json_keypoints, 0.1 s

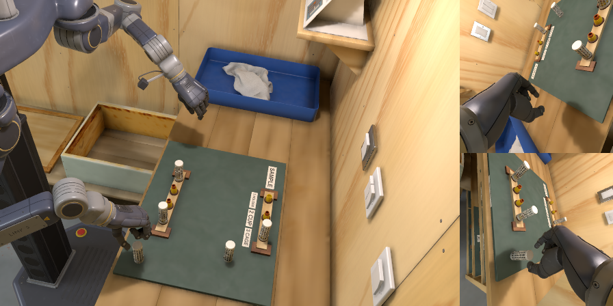R 375 -207 103, 22 -20 -96, 67 74 0, 21, tips 15 21 124, 15 72 125, 6 43 74, -10 40 66, -21 39 59. L 415 249 165, 18 27 -95, -84 54 0, 11, tips 15 -29 124, 15 -65 125, 7 -43 74, -9 -40 66, -22 -39 60. Base. Camera 624 -722 996, -6 70 -71, 98 18 10
{"right": {"points": [349.2, -183.6, 217.9, 361.3, -222.8, 103.2, 389.0, -192.0, 103.1], "thumb": [15.2, 21.5, 123.9], "index": [15.0, 72.4, 125.1], "middle": [6.1, 43.5, 74.3], "ring": [-9.9, 40.2, 66.0], "little": [-21.2, 38.9, 59.4]}, "left": {"points": [394.2, 216.0, 278.0, 402.5, 257.2, 164.5, 428.5, 240.4, 164.5], "thumb": [14.8, -28.5, 124.2], "index": [15.2, -65.5, 125.4], "middle": [6.7, -43.5, 73.9], "ring": [-9.5, -39.6, 65.7], "little": [-21.6, -38.9, 59.7]}, "base": [0.0, 0.0, 0.000]}

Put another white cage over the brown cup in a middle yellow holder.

{"right": {"points": [349.1, -183.1, 202.4, 361.5, -222.1, 87.8, 388.9, -191.6, 87.7], "thumb": [15.3, 21.3, 123.9], "index": [14.8, 72.2, 125.1], "middle": [6.0, 42.9, 75.0], "ring": [-9.9, 40.2, 66.2], "little": [-21.0, 39.1, 58.6]}, "left": {"points": [394.3, 216.0, 277.9, 402.5, 257.1, 164.4, 428.6, 240.3, 164.4], "thumb": [14.9, -28.6, 124.3], "index": [14.7, -64.6, 125.4], "middle": [6.6, -43.6, 73.7], "little": [-21.1, -39.7, 59.2]}, "base": [0.0, 0.1, 0.000]}
